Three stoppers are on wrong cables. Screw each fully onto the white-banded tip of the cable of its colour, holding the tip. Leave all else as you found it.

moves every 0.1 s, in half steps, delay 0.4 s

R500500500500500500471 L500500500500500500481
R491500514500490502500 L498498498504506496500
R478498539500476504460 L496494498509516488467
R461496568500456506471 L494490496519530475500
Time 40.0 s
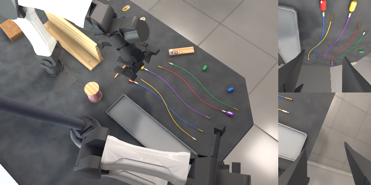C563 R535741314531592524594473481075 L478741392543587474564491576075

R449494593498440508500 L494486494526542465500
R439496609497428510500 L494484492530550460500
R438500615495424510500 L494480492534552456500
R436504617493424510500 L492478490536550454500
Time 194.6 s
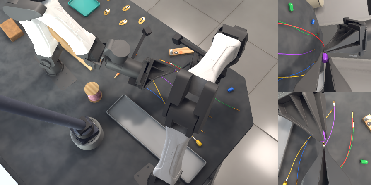C563 R509738390450584518535500594002 L505737390590532471528406482011

L498500498378456538500
L498500498378456540500
L500500498376456540500
L500500498376456540500
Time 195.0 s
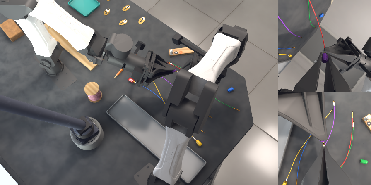C563 R509738390450584518535501594002 L505737390590532472543427553011

L500498498376456540500
L500498500376456538500
L500498500378456538500
L500498500378456538500
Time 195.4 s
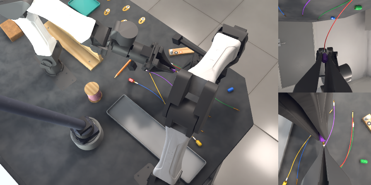C563 R509738390450584518535501594002 L505737390590532471530500595011

L500498500376456538500
L500498500376456538500
L500498500376456538500
L500498500386460534500
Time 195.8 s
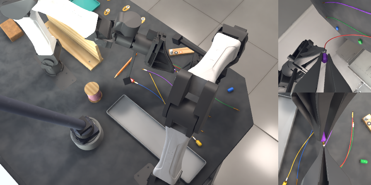C563 R509738390450584518535501594002 L505737389590532472495573568011

L498498502425474522500
hold
L500500500492498502500
L500500498
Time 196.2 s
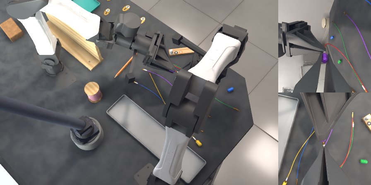C563 R509738390450584518535501594002 L505737389590533472463592490011

hold
L500500500498500500509
hold
hold
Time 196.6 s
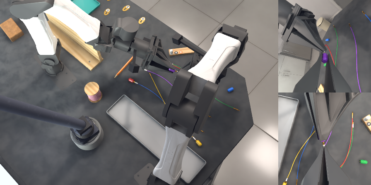C563 R509738390449584519535500594002 L505737390590533472459585466011

hold
L500498498510504496516
L500498498547518484500
L500498498589534472500
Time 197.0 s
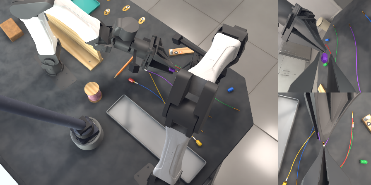C563 R509738390449584518535500594002 L505737390590533472459584466020

L500498498614542464500
L500502500622544462500
L500502502624544462500
L498502500624544462500
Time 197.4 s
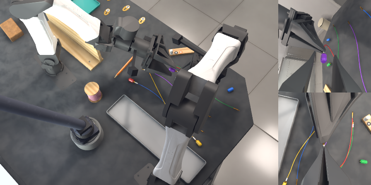C563 R509738390449584518535500594002 L505737389590532471468595505036

L498502500622544462500
L500502502622544462500
L500500502624544462500
L500500502624542462500
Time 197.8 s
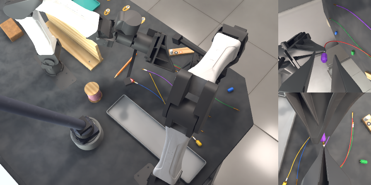C563 R509738390449584518535500594002 L505737389590532471497571571036

L498500502622542462500
L498500502624544462500
L500498502624544462500
L502496504624544460500
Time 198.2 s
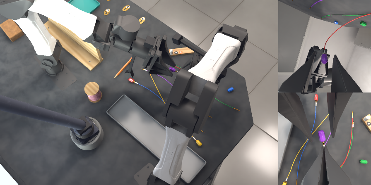C563 R509738390449584518535500594002 L505737389590532471532496595036

L502498504622544460500
L502498502620544460500
L502498502622544460500
L502496502612540462473
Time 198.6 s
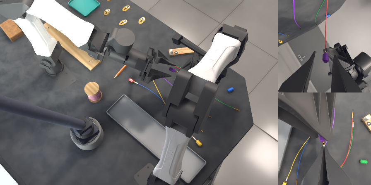C563 R509738390449584518535500594002 L505738390590533471542418539036

L500496500575526476500
L500498500533512488500
hold
L500500500492496502497
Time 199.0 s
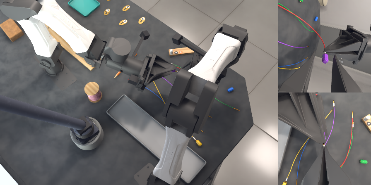C563 R509738390449584518535500594002 L505737390590533471523408469029

L500500500453482514500
L500500502411468528500
L500500502384458536500
L498500500378454538500
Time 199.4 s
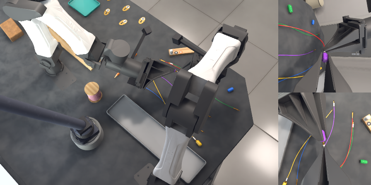C563 R509738390449584518535501594002 L505737390590532471518412456011

L498500498378456540500
L498500498376456540500
L498500498376456540500
L498500498376456540500
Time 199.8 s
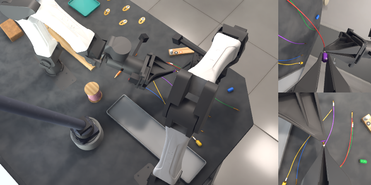C563 R509738390450584518535500594002 L505737390590532471541415534010

L498500498378456540500
L498500498378456540500
L498500498378456540500
L500500500378456540500
